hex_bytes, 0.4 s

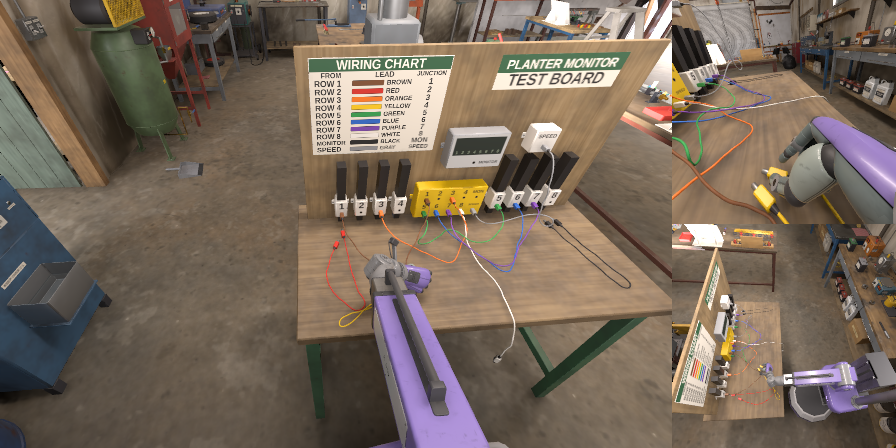R 276 800 636, 25 73 63, 93 1 -38, 4, tips 15 32 122, 15 64 122, 6 36 87, -9 31 78, -18 32 70. Base. Camera 1692, 0 67 74, 100 0 0

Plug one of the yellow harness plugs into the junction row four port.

7D6801843800800800E79800800800800800800800800800800800800800800800800800800
